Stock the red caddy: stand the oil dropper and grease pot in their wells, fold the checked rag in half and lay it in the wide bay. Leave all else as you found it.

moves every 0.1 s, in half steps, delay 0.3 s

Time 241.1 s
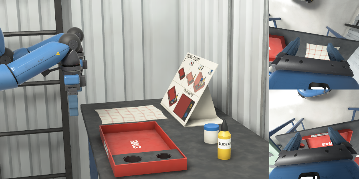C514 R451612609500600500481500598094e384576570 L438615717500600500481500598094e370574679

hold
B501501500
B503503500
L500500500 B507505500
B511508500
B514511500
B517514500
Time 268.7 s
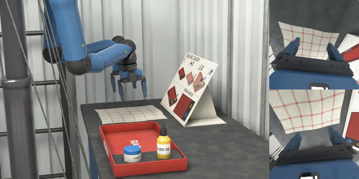C514 R500630728510600502597490524094e449577661 L487630778509600503596490525094e407578748

R498560501499500510460 L498558501498502508460
R496578502498500513460 L496578502497502511460
R496578502499500510462 L498578501497500511500
R498566501498500505500 L500564500
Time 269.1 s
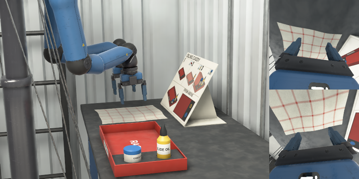C514 R499635728507600501597493524090e449577661 L487635778507600502597493524078e408578748

R500548500 L497548499499500503500
R500534500 L497534499
R497518499 L500516500
L500504500
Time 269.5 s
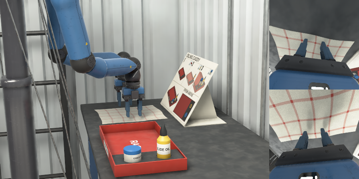C514 R499651728500600499597500524045e453576665 L487651778500600500597500524045e413578750

L500504500500500500497
L500504500500500500496
L499504498500500500509
hold
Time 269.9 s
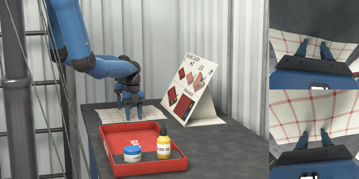C514 R499654728500600500597500524044e453575666 L487654778500600500597500524045e414578750

hold
hold
hold
hold
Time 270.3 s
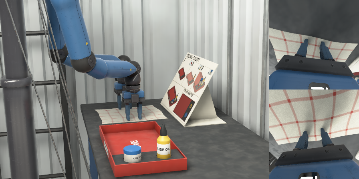C514 R499654728500600500597500524044e453575666 L487654778500600501597500524042e414578750

R499504498501500502490 L498504501498500501490
hold
R499504498500500500490 L498504501500500500490
hold
R500504500500500500490
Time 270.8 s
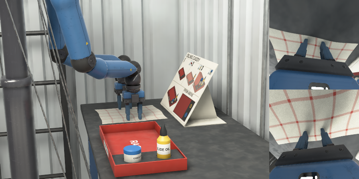C514 R499654728500600500597500524044e453575666 L487654778500600500597500524044e414578750

R500504500500500500490 L498504501500500500490
R500504500500500500490 L500506500500500500490
L500506500500500500490
R500506500 L500504500498500501490
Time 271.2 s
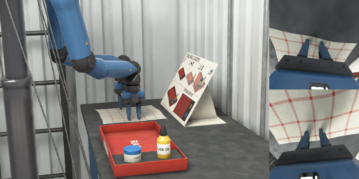C514 R499654728500600500597500524035e453575666 L486654778500600500597500524028e414578750

R502506499500500500490 L497506499498500501492
R501504497500500500490 L498506501500500500492
R501504497500500500490
R502504499500500500490 L496506500499500503495
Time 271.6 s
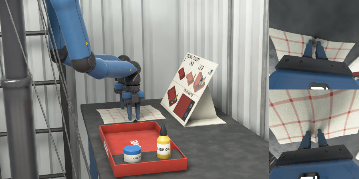C514 R499654728500600500597500524026e453575666 L487654778501600500597499524009e414578750

R500504500500500500492
R500504500500500500492
R500504500500500500495
hold
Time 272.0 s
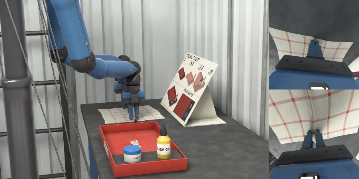C514 R499654728500600500597500524009e453575666 L487654778501600500597500524002e414578750

R499504498
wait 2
R499488498501500497500 L496488500502500499500
R499468498502500495500 L496468500502500495500
R500440500501500490500 L500440500503500489500
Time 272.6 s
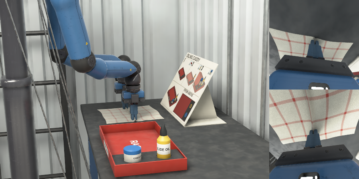C514 R499654728500600500597500524002e453575666 L487654778500600500597500524002e414578750

R500418500503500485500 L499418498504500486500
R499410498503500485500 L497408499506500485500
R500406500503500485500 L497406499505500484500
R501406502503500485500 L499406498503500485500
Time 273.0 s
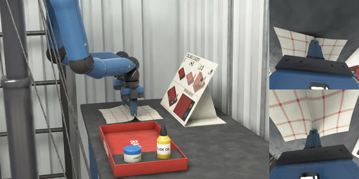C514 R499647728504600502597495524002e451576663 L487647778505600501597495524002e410578749

R501408502503500485500 L500408500504500486500
R501410502503500485500 L500410500506500485500
R501414502503500485500 L500414500503500485500
R500432500502500487500 L499432498502500487500
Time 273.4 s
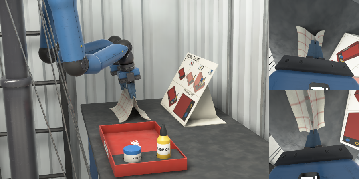C514 R499627728516599505596483524002e447577658 L486627778517599504596483524002e403577746

R500454500502500492500 L499454498502500492500
R501476502 L500478500
hold
L503500501
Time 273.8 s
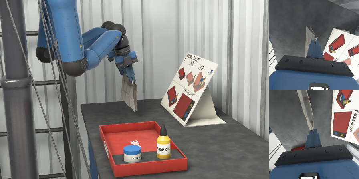C514 R499609728527596507593472524002e446578658 L486609778527596507593472523002e400576744

hold
hold
hold
R499500498
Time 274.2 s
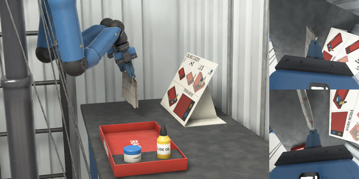C514 R499606728528596507593471523002e446577659 L486606778528596507593471523002e400576744

hold
hold
hold
hold
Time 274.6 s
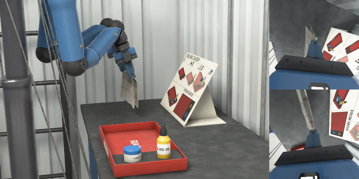C514 R499606728528596507593471523002e446577659 L486606778528596507593471523002e400576744

hold
hold
hold
hold
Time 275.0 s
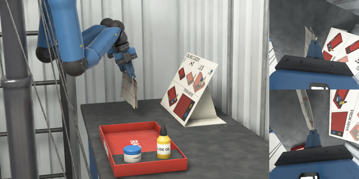C514 R499606728528596507593471523002e446577658 L486606778528596507593471523002e400576744

hold
hold
hold
hold
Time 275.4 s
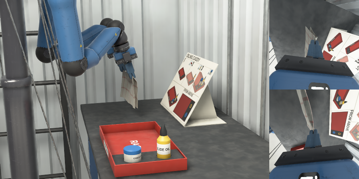C514 R499606728528596507593471523002e446577658 L486606778528596507593471523002e400576744

hold
B499498500
B496492501
R499500498 B491483501
B487475501
B484469502
B481464502
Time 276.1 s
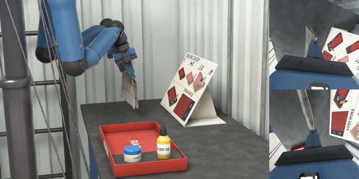C514 R498606727528596507593471524002e445577657 L486606776528596507593471523002e399576743

B479460502
B478459503
B478459503
B480461502
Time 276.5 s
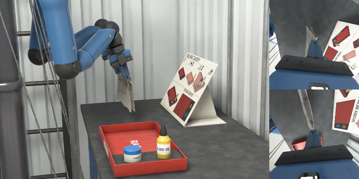C514 R493606711528596508593471524002e441577643 L480606760528596507593471523002e395576729

B482465502
B484470502
B487476502
B492484501
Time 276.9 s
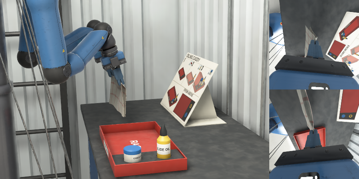C514 R487606692528596508592471525002e436578623 L474606741528596508593471524002e389576709

B496492500
hold
hold
hold
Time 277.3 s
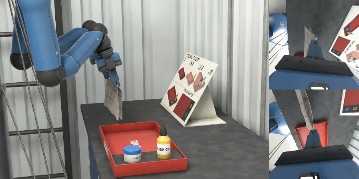C514 R484606682528596508592470525002e433578612 L470605731528596508592471524002e385576697

hold
hold
hold
hold
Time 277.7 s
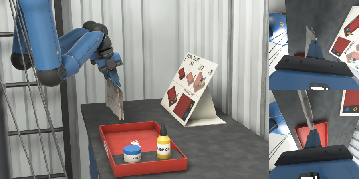C514 R485606683528596508592471525002e433577612 L471606732528596507592471525002e385576697

hold
hold
hold
R508498486 L510498485
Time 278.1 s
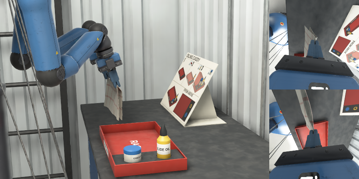C514 R484606682528596508592471525002e433577611 L471606731528596508592471525002e385576697

R521498468 L523498467
R536500446500502500500 L539498446500502500500
R550500429 L551498431
R557498418499502498500 L561498420499502498500
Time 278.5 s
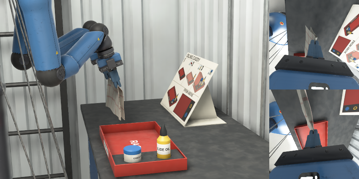C514 R486606681528596508592471525002e432578611 L472606729528596508592471525002e385576697

R560498414499504498500 L565500416
R560498414 L565498416500502500500
R560498414 L564498414500504500500
R560498414499502498500 L564498414497504499500
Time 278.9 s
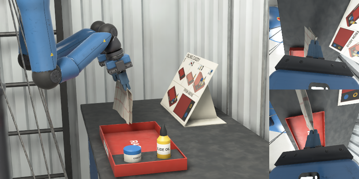C514 R497606664528596508593471524002e431578605 L484606714528596508593471523002e391578703

R560498414499504498500 L564496414
R560498414 L564496414499502498500
R560498414499504498500 L565498416
R560498414 L565498416499502498500
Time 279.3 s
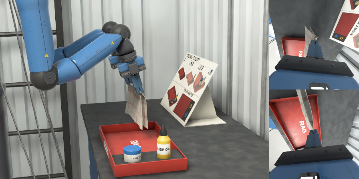C514 R510605645529596508593470522002e430578602 L498605695528596507593471522002e406579704

R559502417 L565502419497504499500
R554522432498502501500 L557522434
R545544450 L546544452500502500500
R528562476499502498500 L526562477
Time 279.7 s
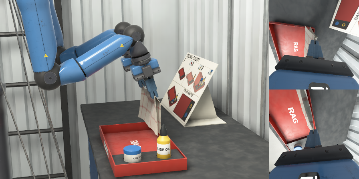C514 R523605626529595507593470520002e433578601 L512605676529595507593470520002e422576698

R503570494 L504570495
R473566497 L474566498498500496500
R450556493500500496500 L450556493500500496500
R437552489 L439550488
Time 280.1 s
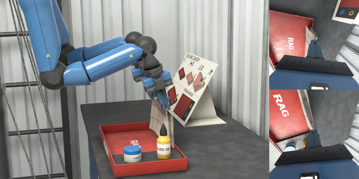C514 R531616617529596506594471519002e437578601 L521616666528596507594471519002e431573693

R436548487501500497500 L438550486501500497500
R439550486501500497500 L440550487501500497500
R442552486501500497500 L441552489501500497500
R443550488501500497500 L443552488
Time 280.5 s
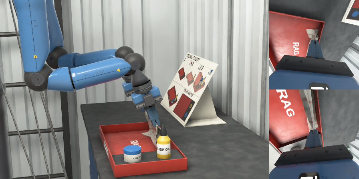C514 R520629615530595506593469519002e425579599 L510629665530595507593469519002e422576696

R441550489501500497500 L441550489499502498500
R439544488501500497500 L439544488
R439536488501500497500 L438536486501500497500
R449524490 L450524489
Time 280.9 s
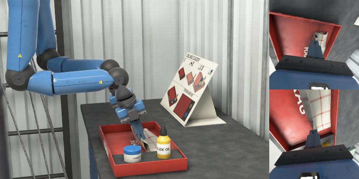C514 R507640612532594507592467519002e411577597 L497640662532594507592467519002e412578700

R463516491 L464514493
R481508495 L481508495
hold
hold
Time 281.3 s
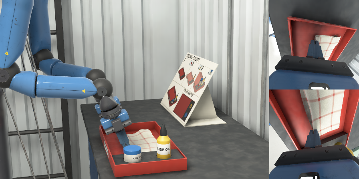C514 R495647610534594507592465519002e399574596 L485647660534594508592465519002e404579704

hold
hold
L498498501
R500498500500500500520 L498498501499500498520
